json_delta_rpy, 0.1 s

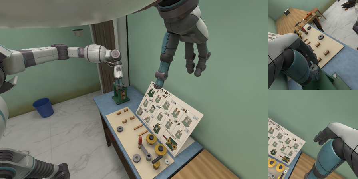R 579 -381 566, 0 0 -100, 100 0 0, 119, tips 21 -14 152, 30 130 154, 6 130 155. L 672 218 188, 0 -2 -100, 29 96 -2, 17, tips 22 -37 153, 34 -74 155, 9 -75 154. Camera 311 -566 721, 46 70 -56, 83 -55 -1

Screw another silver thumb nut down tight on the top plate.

{"left": {"position": {"x": 0.0, "y": 0.1, "z": 0.6}, "rotation": {"roll": 0.0, "pitch": -0.1, "yaw": -7.5}, "grip": 0.01}}
